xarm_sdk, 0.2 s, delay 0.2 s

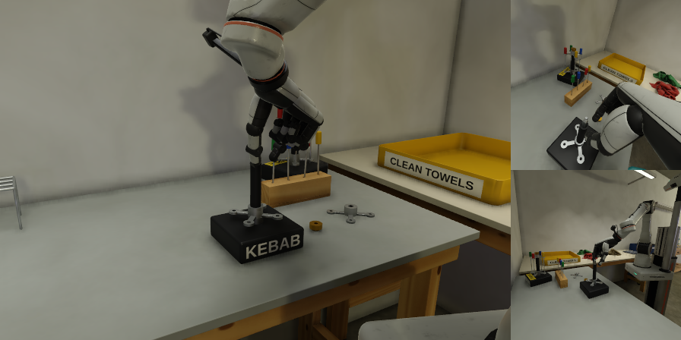R 562 239 199, 29 20 -94, 57 -82 0, 14, tips 22 41 176, 22 91 178, 9 63 90, -14 60 80, -31 59 73. Camera -236 371 417, 95 -13 -30, -14 -99 1
arm.set_servo_cartesian([562.0, 238.6, 198.9, 180.0, -20.5, 34.7])
arm.set_gripper_position(90)
arm.move_thumb(21.8, 41.5, 176.3)
arm.move_index(21.6, 91.2, 178.4)
arm.move_middle(9.4, 63.0, 90.3)
arm.move_ring(-14.0, 60.4, 80.1)
arm.move_little(-30.9, 58.8, 72.8)

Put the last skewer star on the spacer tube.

arm.set_servo_cartesian([575.5, 156.3, 189.8, 180.0, -20.7, 32.5])
arm.set_gripper_position(260)
arm.move_thumb(21.8, 22.7, 176.3)
arm.move_index(21.6, 110.3, 178.1)
arm.move_middle(8.4, 61.3, 104.1)
arm.move_ring(-14.0, 57.4, 90.1)
arm.move_little(-30.9, 56.8, 81.5)
